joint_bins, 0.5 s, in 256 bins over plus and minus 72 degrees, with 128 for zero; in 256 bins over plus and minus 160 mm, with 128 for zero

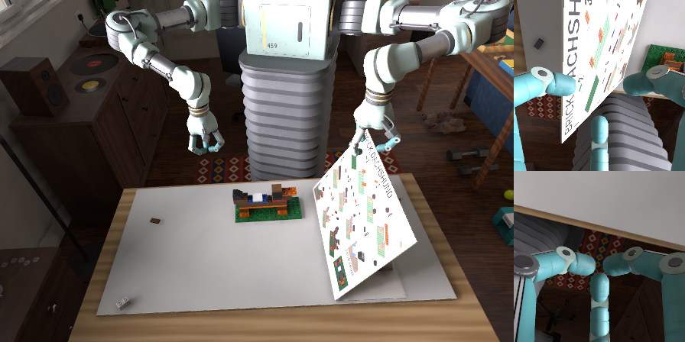R joints 98 40 -117 119 -119 80 -36, 420 -183 202, 0 0 -100, 5 -100 0, 10, tips 0 -13 133, 11 7 133, -11 7 133. L joints 114 59 -115 116 -111 96 -7, 430 309 316, 0 -1 -100, 85 -53 0, 48, tips 0 32 133, 27 -16 133, -28 -16 133. Torso joints 492. Base. Camera 1180 269 906, -68 -26 -68, -30 95 -5

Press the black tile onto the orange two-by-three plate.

128 128 128 128 128 128 128 18 128 128 128 128 128 128 128 128 128 123 143 121 105 124 123 123 86 128 128 128 128 128 128 128 128 128 128 128 128 128
